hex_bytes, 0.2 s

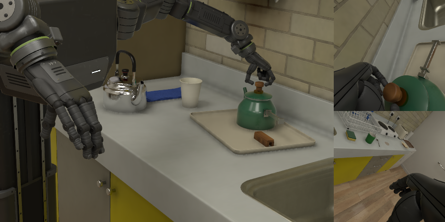R -128 289 728, 0 100 0, 84 0 -54, 81, tips 13 -10 103, 18 89 104, 3 90 105, -11 90 102, -24 88 86. L 331 486 1782, -2 100 1, -98 -2 17, 22, tips 14 -16 91, 13 -63 92, 6 -37 60, -8 -34 52, -18 -34 47. Base. Camera 626, 1 31 95, 100 -4 0

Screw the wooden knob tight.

7FC8028028008008000008008008008008008008008008008008008008008008008038087F08098054AEBBC8008008007FE7F87F48008008008007FB812800800800800800800
